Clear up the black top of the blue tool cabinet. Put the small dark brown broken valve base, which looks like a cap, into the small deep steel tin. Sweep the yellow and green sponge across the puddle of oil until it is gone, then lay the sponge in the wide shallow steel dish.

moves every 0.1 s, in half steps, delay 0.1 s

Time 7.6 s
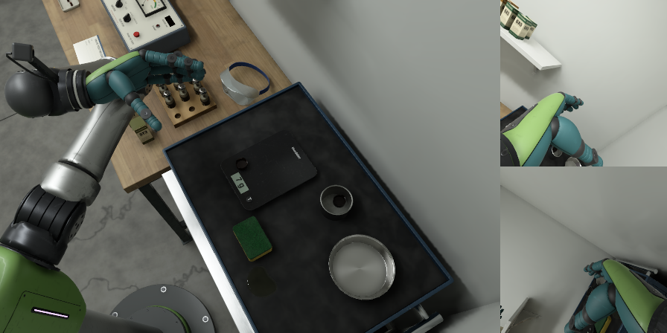C563 R454669256529493596596508472096t515488623i521606624m504606625r487607622l472604602e389751202 L462617347586516452451502413096t515512623i521394624m504394625r487393622l472396602e419676403

hold
Lm500502500
Li498500500m500519499r500511501l500502501
Li496500500m500544485r500542494l502524507
Li495500500m502555462r502563467l506554496
Lm502540457r503550448l507561468
Li498500500m502517469l504536454
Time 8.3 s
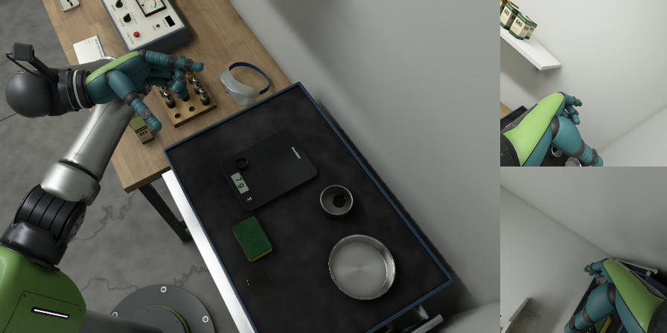C563 R454669256529493596596508472096t515488623i521606624m504606625r487607622l472604602e389751202 L462617347586516452451502413073t515512623i516395624m505453591r489457590l477451597e419676403

Ll502510464
Lm500501494l500500487
Li500501500m500500496r500499495l500500495
L499506502504502501500t500494501i500506501l500500497
L501518504512506501500t500489501i500511501r500500497
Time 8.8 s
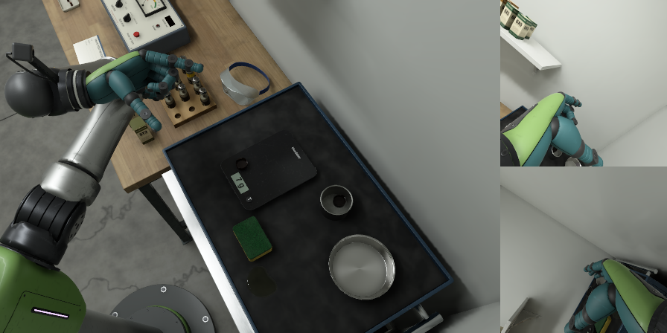C563 R454669256529493596596508472096t515488623i521606624m504606625r487607622l472604602e389751202 L462618347586517452451503413069t515511623i516397624m506456575r490460567l478461560e418676403

L502532509520510503500t500488501i500514501
L503542511526514505500t500487500i500514500
L503546513530518504500t500488500i500513500
L503550513532518505500t500487500i500513500
L505550514534518505500t500487500i500512500
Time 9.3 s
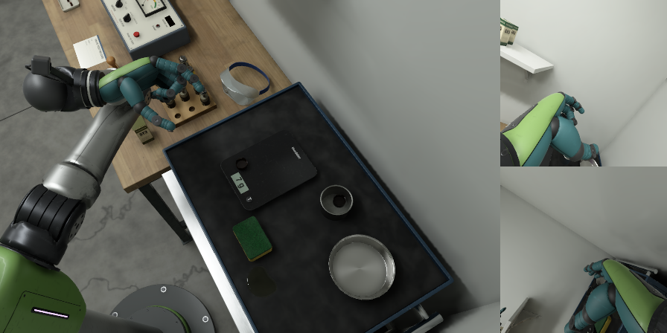C563 R454669256529493596596508472096t515488623i521606624m504606625r487607622l472604602e389751202 L463628350579531447440519422041t515493624i516417625m506456575r490460566l479461560e413689403

L505550514534518505500t500489500i500512500
L503548513532516505500t500491500i500512500e468554489
L503550513532516505500t500491500i500511500
L503550513533518507500t500491500i500505500
L505550512533518507500t500493500i500502500
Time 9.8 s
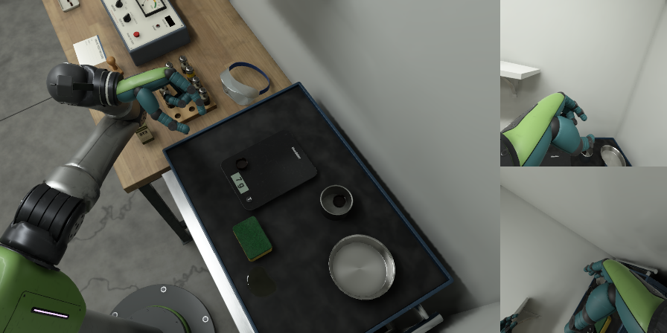C563 R454669256529493596596508472096t515488623i521606624m504606625r487607622l472604602e389751202 L463644354567554448426538445014t515475624i516436625m506456575r490460566l479461560e404708400

L506550510534516505500t500490498i501512497m500500498r500500499l500500499
L503552511534516505500t500499500i500502500m500500499r500499500l501500500
L503552513534518505500t500497499i500503499
L505550512532518505500t501484495i502513495m500500499r500500498l500499499
L505550512532518505500t500500501i499497501m500500501r500501500l499500500
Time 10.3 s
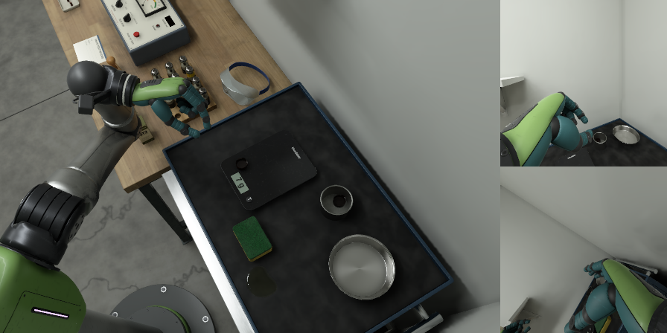C563 R454669256529493596596508472096t515488623i521606624m504606625r487607622l472604602e389751202 L464659357556572458417548472000t515465623i516445623m506456573r490459566l479461559e398717396

L503552511533516507500t500497499i500502499m501500500r500500499l500500499
L503552511533516507500t499507503i498491503m500500501r500500501l500500501
L504552509534518505500t500504501e474516491
L504552509534518505500
L503552511534516505500
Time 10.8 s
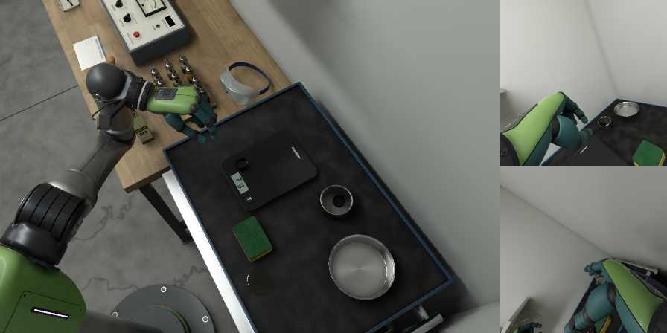C563 R454669256529493596596508472096t515488623i521606624m504606625r487607622l472604602e389751202 L465672360547584472412548498005t515467624i516440625m506456574r490460566l478461559e393722393

L503552511534516505500i500499500
L504552509532518505500
L502554509532518505500
L502552509534516505500
L502552509534516505500
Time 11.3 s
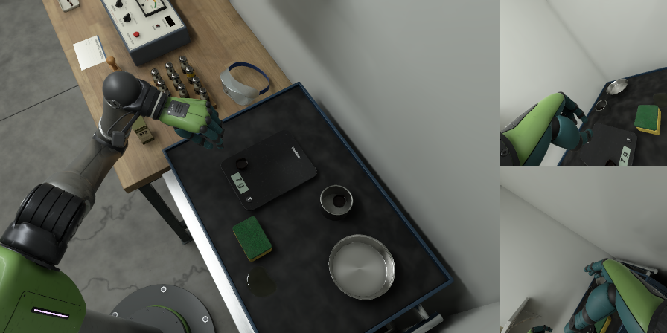C563 R454669256529493596596508472096t515488623i521606624m504606625r487607622l472604602e389751202 L466688365539592496412538529006t515468624i516439625m506456574r490460566l478461560e386726390

L504554509533518507500
L504554509533518507500
L502554509534518505500
L502554509532516505500
L502554509534516505500
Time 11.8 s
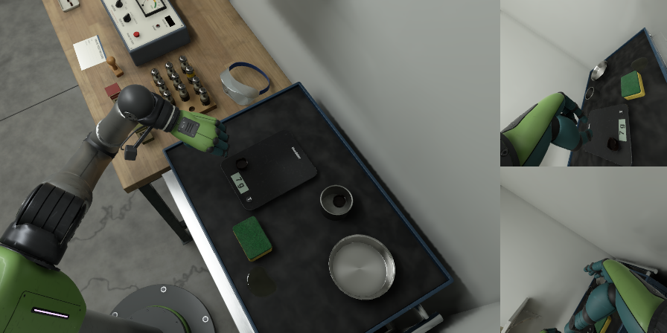C563 R454669256529493596596508472096t515488623i521606624m504606625r487607622l472604602e389751202 L466703368534592519417520553006t515468624i516439625m506456574r490460566l478461560e379728388

L502552509532518505500
L500550508530516504500
L500540506526512505500
L501530504518510503500
L501518502510506501500
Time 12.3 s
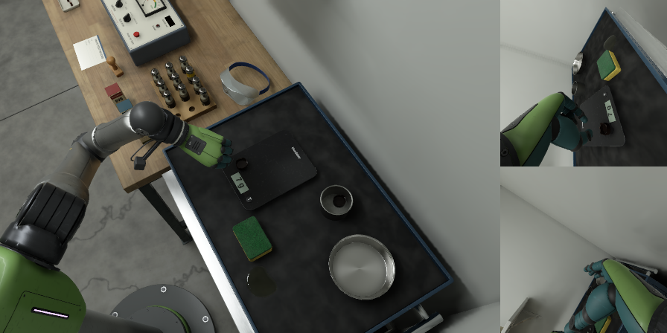C563 R454669256529493596596508472096t515488623i521606624m504606625r487607622l472604602e389751202 L467714371534587536425502566006t515468624i516439625m506456574r490460566l478461560e373728387

hold
hold
L500502500
L506514508
L514530518
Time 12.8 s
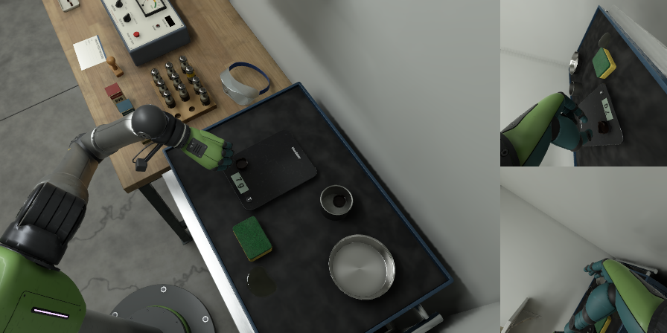C563 R454669256529493596596508472096t515488623i521606624m504606625r487607622l472604602e389751202 L467717371535586538426500567006t515468624i516439625m506456574r490460566l478461560e371728387

L520546526
L523556529
L520556526
L514550518
L508538510
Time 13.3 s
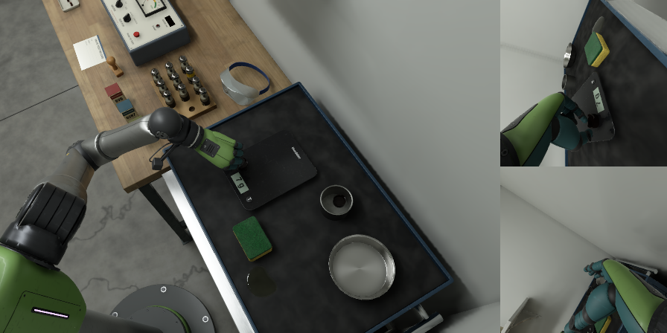C563 R454669256529493596596508472096t515488623i521606624m504606625r487607622l472604602e389751202 L472731379534586538426500567006t515468624i516439625m506456574r490460566l478461560e367732382

L503528503
L502516501
L500506500
hold
Li500498500
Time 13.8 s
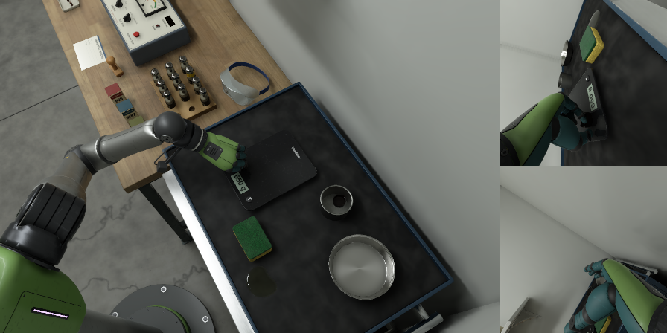C563 R454669256529493596596508472096t515488623i521606624m504606625r487607622l472604602e389751202 L473734379535585538426501567005t515468624i516440625m506456574r490460566l478461560e366733381

Lt500498500i500501500
L499504502t500496500i500503500
L499502502t500496500
L499502502t500496500i501504500
Lt500496500i501504500
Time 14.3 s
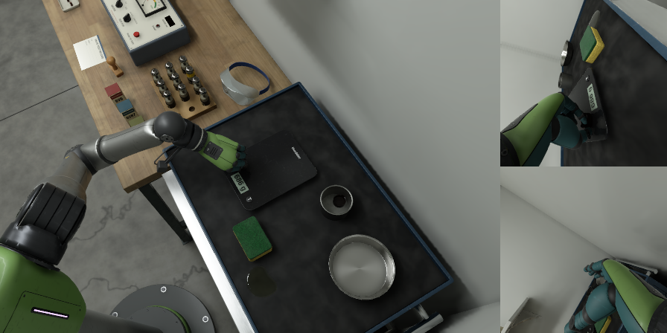C563 R454669256529493596596508472096t515488623i521606624m504606625r487607622l472604602e389751202 L473734379535586538426501567000t515464624i516442625m506456574r490460566l478461560e366733381

Lt500496500
Lt500501500i501505500
Li500505500
L500500500i500505500
L500482500t500494499i501503499
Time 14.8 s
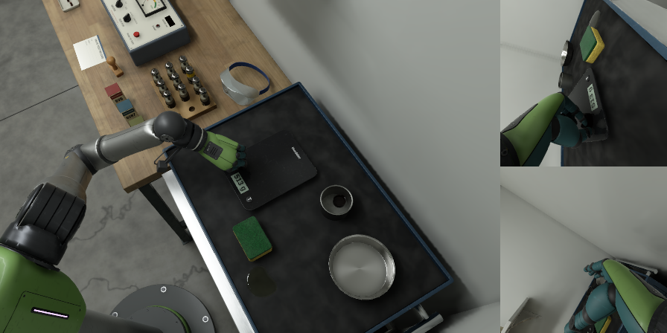C563 R454669256529493596596508472096t515488623i521606624m504606625r487607622l472604602e389751202 L473734379535586538426501567000t515465624i516447626m506456574r490460566l478461560e367733381

L504460499499502502500t500489497i501506497m500500497r500500497l501500497
L524448488501510504500t500492498i500503498
L548448478500520506500t500492499i500503499m500500497r500500497
L569466469500528506500m500500497r500500497l500500498
L579488464498532508500t501492498m500500497l500499498e585448546
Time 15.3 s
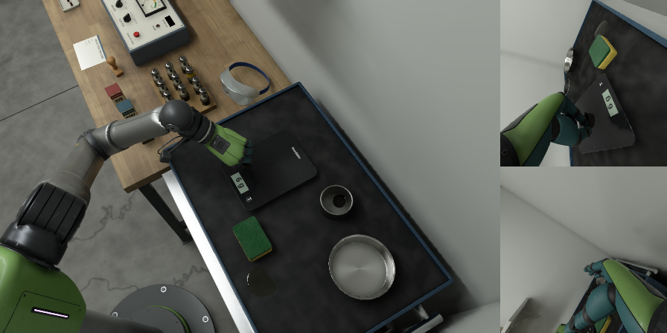C563 R454669256529493596596508472096t515488623i521606624m504606625r487607622l472604602e389751202 L483723374536587533436498576000t515462625i517450625m506456570r490460562l479461556e382724391

L582498460498534508500r499499498
L582496460500534508500
L582496460500534508500
L582498460498534506500t502491497i501505498m500500499r500499499l500500499
L582498460498534506500m500500498e586406518
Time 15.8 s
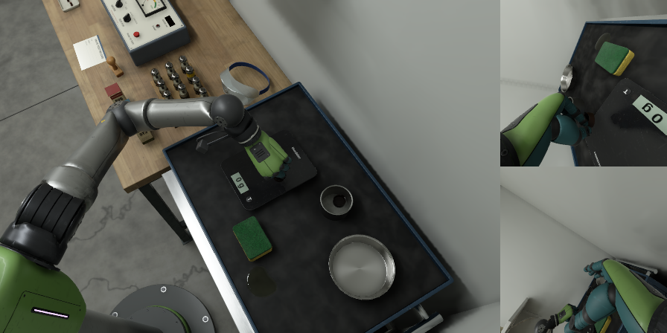C563 R454669256529493596596508472096t515488623i521606624m504606625r487607622l472604602e389751202 L505722363537590520464494593000t515462625i517449625m506456568r490459560l479459555e406706400

L582498460500532508500t502490497i501506498r500499498l500500498e587380514
L574500466498528506500m500499498r500499498e582364504
L563498476498526506500
L556498484500524506500l500499499e575340469
L564496485501522504500
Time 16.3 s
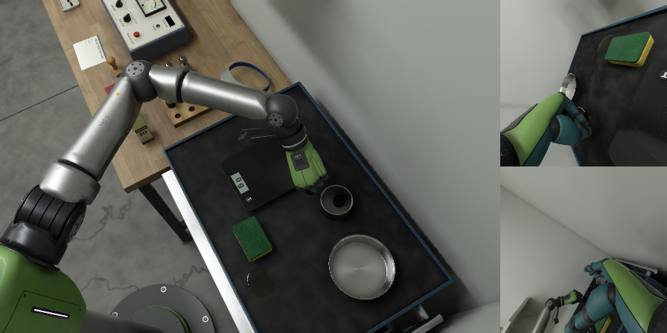C563 R454669256529493596596508472096t515488623i521606624m504606625r487607622l472604602e389751202 L523721354535593511488493599000t515462625i517450625m506455565r490458558l478459553e425675400

L565500474501524504500t501491498i500503499
L552496477499520504500t501492498i500502499m500501501r500500501l501501501
L533498484499512504500l501501502
L514498494500506500500m500501502r500501502
hold
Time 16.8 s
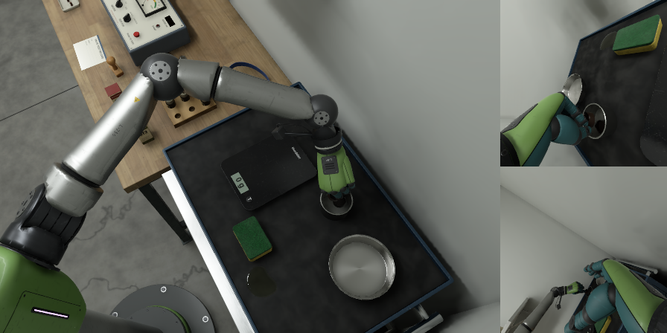C563 R454669256529493596596508472096t515488623i521606624m504606625r487607622l472604602e389751202 L536720347533594504507493600000t515462625i517449625m506456567r490458559l479460554e445655385

L499500502
hold
L500500500
L499504496
L504516485
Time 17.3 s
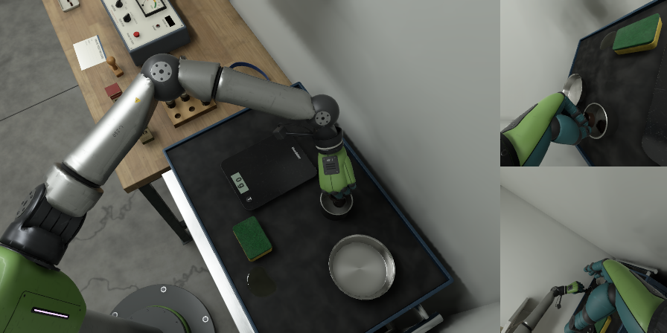C563 R454669256529493596596508472096t515488623i521606624m504606625r487607622l472604602e389751202 L536721347533594504507493600000t515462625i517449625m506456568r490459560l479460554e445655385

L508528479
L506538487
L501542496
L500540500
L499530502
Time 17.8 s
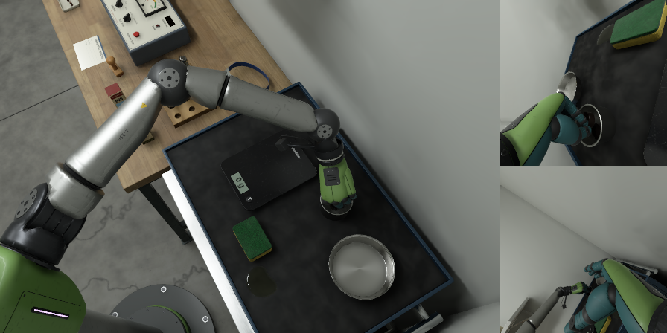C563 R454669256529493596596508472096t515488623i521606624m504606625r487607622l472604602e389751202 L537731344533594504507493600000t515462625i517449625m506456568r490459560l479460554e448657383

L499514502
hold
hold
hold
L500498500t501495499i500502500
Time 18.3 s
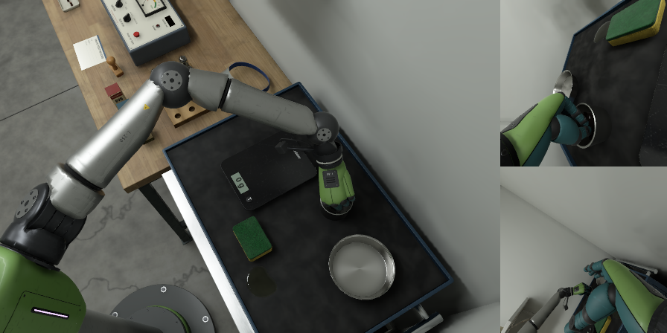C563 R454669256529493596596508472096t515488623i521606624m504606625r487607622l472604602e389751202 L537732344533594504507493600000t515462625i517449625m506456568r490459560l479460554e448658383

L501492498t500499500i500501500
L501474498t500501500i500499500
L498454499t500502500
L486436498498506499500t500502500i500498501
L471432494496514499500t500502499i499496501
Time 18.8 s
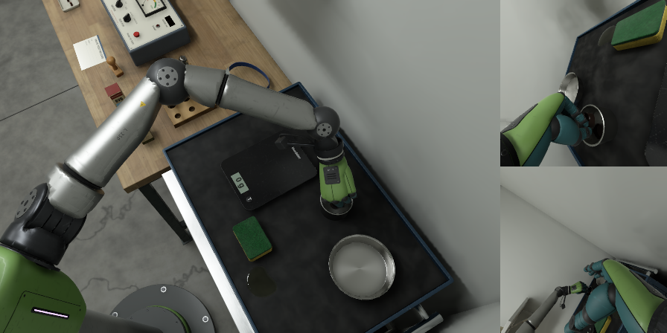C563 R454669256529493596596508472096t515488623i521606624m504606625r487607622l472604602e389751202 L537725344533594504507493600000t515464626i517450625m506456568r490459560l479460554e447656384

L450456492495524496500t500505499i498489501m500500502r500500502l500500501
L436486491495532496500t500510499i498485500m500500504l500500502
L430500491495534496500t500513500i498480501m500500505
L428502489493536496500t500515500i499479499m500500502r500500502l500500502
L428502489493536496500t500517500i500483499m500500502r500500502
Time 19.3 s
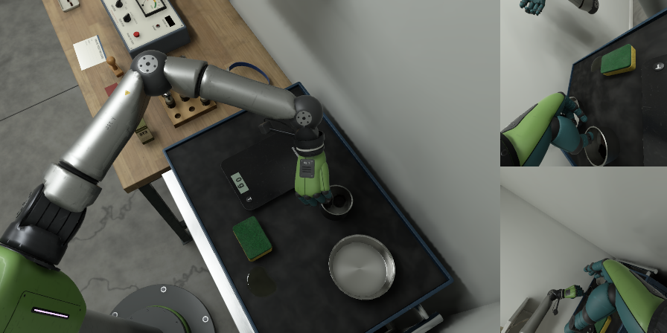C563 R454669256529493596596508472096t515488623i521606624m504606625r487607622l472604602e389751202 L519717342536592489536497593021t515478625i515429627m506457572r490459562l478460556e435662394

L428502490493536496500t500518500i500485499m500500502r500500502l500500502
L428500490493534496500t500518500i500486499r500500502
L428500490493534496500t500515500i500486500
L430500489493536496500t500508500r500501501
L432500490495536496500t500502500r500501501l501501501
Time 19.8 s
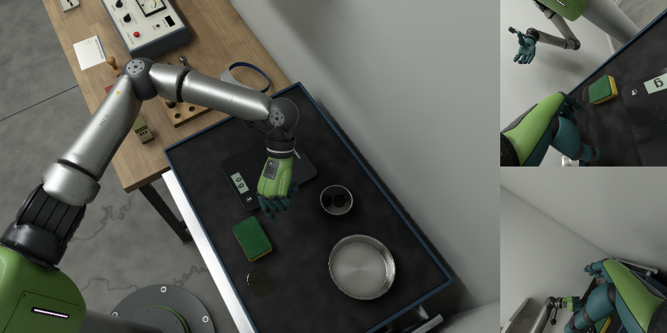C563 R454669256529493596596508472096t515488623i521606624m504606625r487607622l472604602e389751202 L501717340535590473561500579055t514502625i515407626m506457574r490459565l478460558e426673400

L430500491495534496500
L430500491493534496500
L436502493493532496500
L442500492495530496500
L454500494497522497500
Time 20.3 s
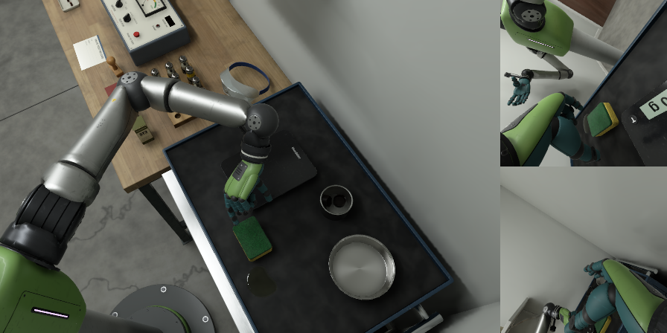C563 R454669256529493596596508472096t515488623i521606624m504606625r487607622l472604602e389751202 L481717337527586457584500554057t514502625i515405626m506457574r490460566l479461559e416688402

L470500496498516499500
L486500498
L496500499
L500500500500500500500
L500500500
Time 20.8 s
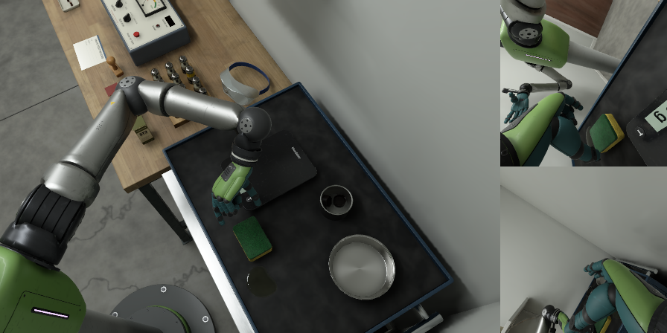C563 R454669256529493596596508472096t515488623i521606624m504606625r487607622l472604602e389751202 L477717337524586455588500547057t514502625i515405626m506457574r490460566l479461559e415691402

L501502498
L505514489
L513528477
L520544466
L521554462
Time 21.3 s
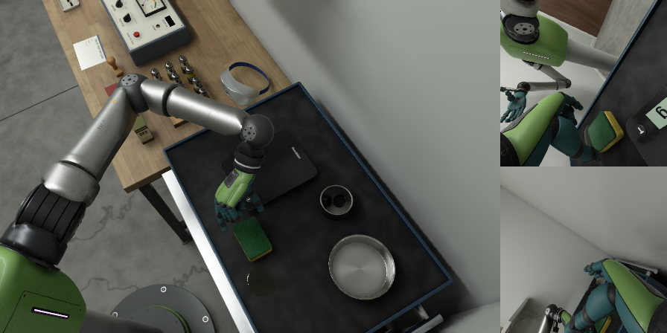C563 R454669256529493596596508472096t515488623i521606624m504606625r487607622l472604602e389751202 L479723332524586455588500547057t514502625i515405626m506457574r490460566l479461559e418686402

L517556469
L510554480
L505544491
L503532497
L501518498
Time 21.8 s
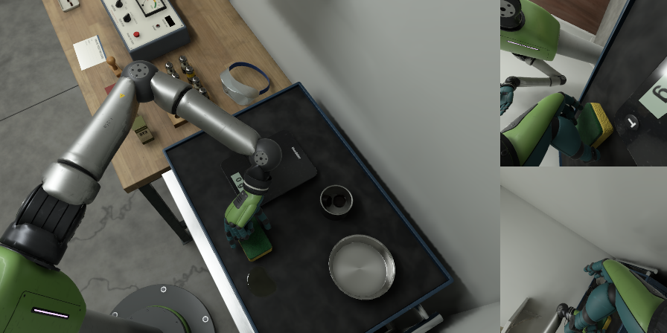C563 R454669256529493596596508472096t515488623i521606624m504606625r487607622l472604602e389751202 L482736327524586454588500547057t514502625i515405626m506457574r490460566l479461559e425674400

hold
L500500500
hold
Li500501500
Lt500494500i500506500
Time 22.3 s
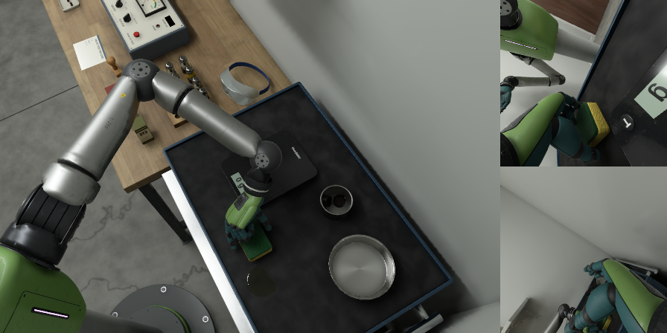C563 R454669256529493596596508472096t515488623i521606624m504606625r487607622l472604602e389751202 L482737326524586454588500547057t514502625i515405626m506457574r490460566l479461559e426674400

Lt500490500i500510500
Lt500491499i500509499
Lt500491499i500509499
Lt500492500i500504500
Lt500496500i500505500
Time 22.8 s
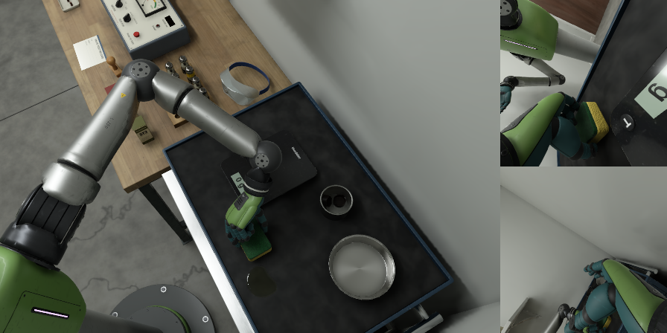C563 R454669256529493596596508472096t515488623i521606624m504606625r487607622l472604602e389751202 L482737326524586454588500547039t515490624i515417625m506457574r490460566l479461559e426674400

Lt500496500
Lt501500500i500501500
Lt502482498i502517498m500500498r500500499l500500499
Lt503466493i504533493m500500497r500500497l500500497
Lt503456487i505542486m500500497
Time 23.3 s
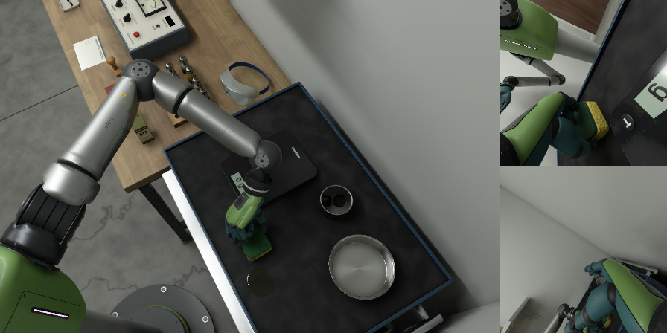C563 R454669256529493596596508472096t515488623i521606624m504606625r487607622l472604602e389751202 L482737326524586454588500547023t516480624i516427625m506456572r490460565l479461558e426674400

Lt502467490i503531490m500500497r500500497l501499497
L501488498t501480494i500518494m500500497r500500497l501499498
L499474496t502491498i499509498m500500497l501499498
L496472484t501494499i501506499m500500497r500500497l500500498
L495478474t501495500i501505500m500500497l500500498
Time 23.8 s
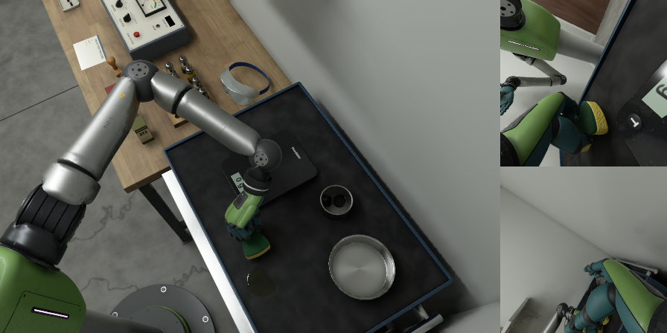C563 R454669256529493596596508472096t515488623i521606624m504606625r487607622l472604602e389751202 L482733326524586454588500547011t515472623i516435624m506456568r490460561l479460554e425675400

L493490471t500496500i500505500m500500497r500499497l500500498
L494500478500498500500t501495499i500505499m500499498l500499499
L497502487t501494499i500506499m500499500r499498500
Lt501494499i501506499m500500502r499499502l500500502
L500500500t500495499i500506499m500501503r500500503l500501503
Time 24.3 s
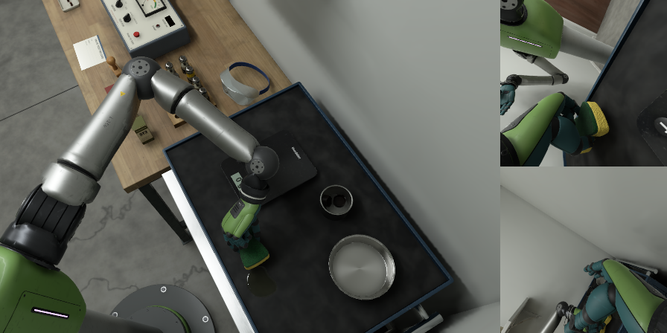C563 R454669256529493596596508472096t515488623i521606624m504606625r487607622l472604602e389751202 L481731320525586455588500548021t515478625i515429626m506456566r490458559l479459553e427671399

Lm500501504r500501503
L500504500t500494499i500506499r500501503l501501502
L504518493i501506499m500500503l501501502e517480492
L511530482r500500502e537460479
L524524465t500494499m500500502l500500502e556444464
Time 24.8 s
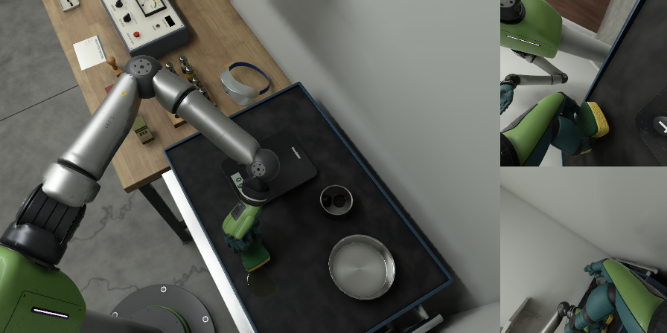C563 R454669256529493596596508472096t515488623i521606624m504606625r487607622l472604602e389751202 L482735318525586454588500548023t515480625i514427626m506457570r490459563l479461557e431667397

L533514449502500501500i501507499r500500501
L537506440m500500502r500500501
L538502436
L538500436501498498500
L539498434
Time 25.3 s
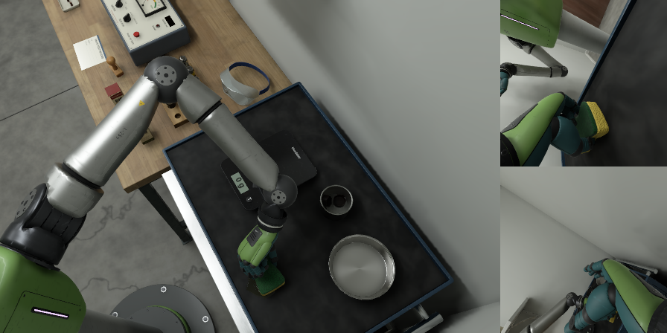C563 R454669256529493596596508472096t515488623i521606624m504606625r487607622l472604602e389751202 L491737301524586455588500548024t515481625i515427626m506457572r490459564l479460558e449655382

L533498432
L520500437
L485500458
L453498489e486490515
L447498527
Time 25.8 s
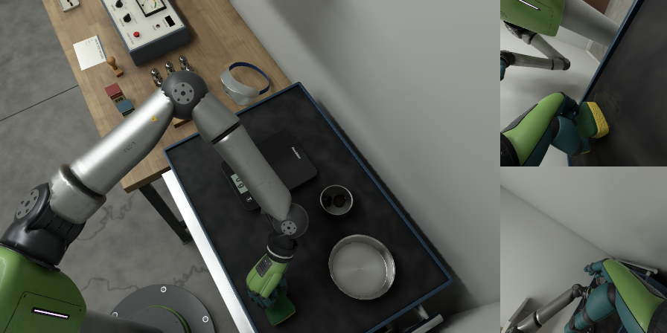C563 R454669256529492596596508472096t515488623i521606624m504606625r487607622l472604602e389751202 L492737287524586455588500548024t514481625i515427626m506457572r490459564l479460558e457653373

L454500554
L459502565
L460500568498502499500
L461500566
L463496560499500502500
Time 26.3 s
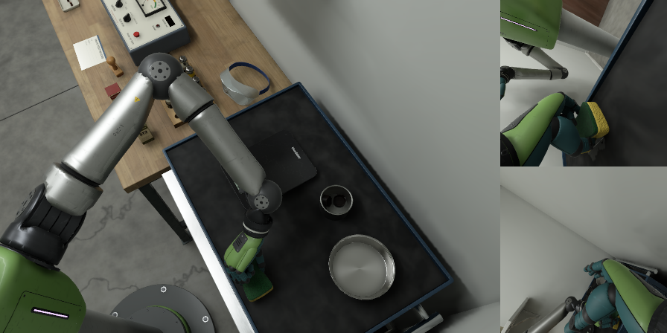C563 R454669256529493596596508472096t515488623i521606624m504606625r487607622l472604602e389751202 L481737303525585454588499548024t514481625i515427626m506457572r490459564l479460558e443657388

L477468546499498502500e435550546
L502442532499494502500
L546448513501482502500
L584468498502472501500
L600482490502468501500
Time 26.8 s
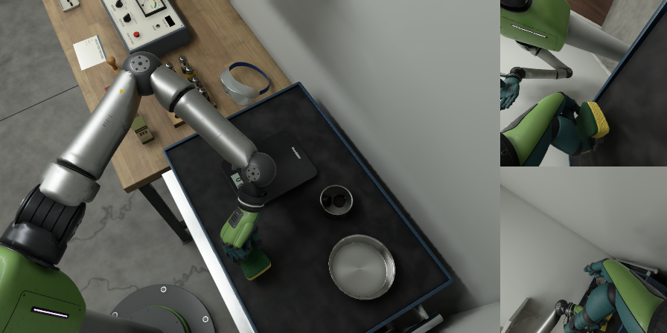C563 R454669256529493596596508472096t515488623i521606624m504606625r487607622l472604602e389751202 L487726313530586458581500559024t514481625i515427626m506457572r490459564l479460558e432661396

L592486490502470501500
L573490491501476498500e532486476
L550492493501484498500
L525496499500490500500
L509498498
